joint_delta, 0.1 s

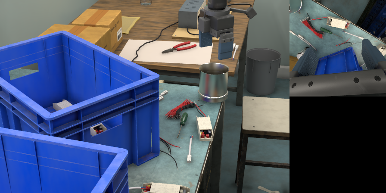R joints -25 38 67 0 75 -14, 507 181 265, 0 0 -100, -63 78 0, 94. Camera 343 1440 767, 25 -85 -46, -96 -27 -2

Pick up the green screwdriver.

R516560478500462390478
